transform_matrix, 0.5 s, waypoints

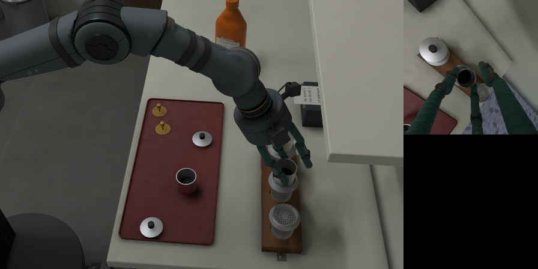R 821 -26 134, 45 -1 -89, 89 -3 45, 55. Camera 673 -662 979, -5 64 -76, 100 7 0
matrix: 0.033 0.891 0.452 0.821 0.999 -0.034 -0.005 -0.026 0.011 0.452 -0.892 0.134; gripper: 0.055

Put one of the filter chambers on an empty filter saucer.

matrix: 0.032 0.894 0.447 0.821 0.999 -0.033 -0.006 -0.025 0.010 0.446 -0.895 0.130; gripper: 0.069
